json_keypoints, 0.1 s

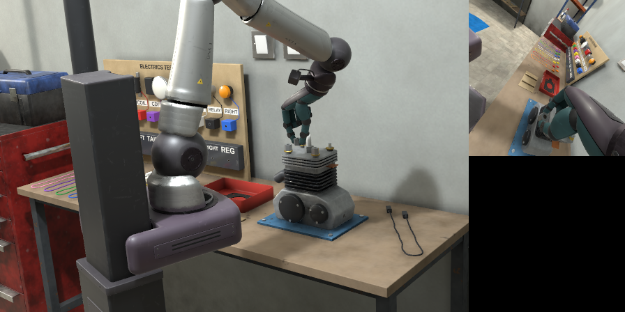R 423 83 1060, 0 0 -100, -13 99 0, 5, tips 15 32 124, 16 59 125, 7 45 63, -10 42 56, -22 42 51. Base. Camera -523 -1169 1451, 50 82 -26, 84 -54 -7
{"arm": {"points": [422.8, 83.0, 1179.9, 424.6, 70.6, 1059.9, 421.2, 95.5, 1059.9], "thumb": [15.2, 31.9, 124.2], "index": [15.7, 59.1, 125.2], "middle": [6.9, 44.9, 62.9], "ring": [-9.7, 42.2, 56.3], "little": [-22.0, 42.2, 51.0]}, "base": [0.0, 0.0, 0.000]}

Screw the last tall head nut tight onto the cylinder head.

{"arm": {"points": [483.0, 102.9, 1192.7, 488.2, 94.4, 1072.7, 477.7, 111.4, 1072.7], "thumb": [16.0, 42.2, 121.5], "index": [17.5, 49.1, 122.2], "middle": [6.8, 45.0, 62.9], "ring": [-9.8, 42.3, 56.3], "little": [-21.4, 41.4, 51.5]}, "base": [-0.1, 0.1, 0.000]}
